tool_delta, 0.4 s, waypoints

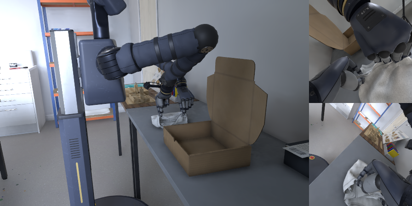R 18 364 1174, 1 100 0, -27 0 96, 0, tips 15 40 123, 17 54 124, 7 45 63, -10 43 56, -22 42 51. L 136 371 1204, 0 100 0, -27 0 96, 0, tips 15 -40 123, 16 -55 124, 7 -45 63, -10 -43 56, -22 -42 51. Base. Camera 433, -1 25 97, 100 4 0

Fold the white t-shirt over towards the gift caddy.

R500485514500500500500t504531484i506471484m500500500r500500501l500500500 L500476529500500500500t502481492i504519491m500500501r500500500l501500500 B500500500
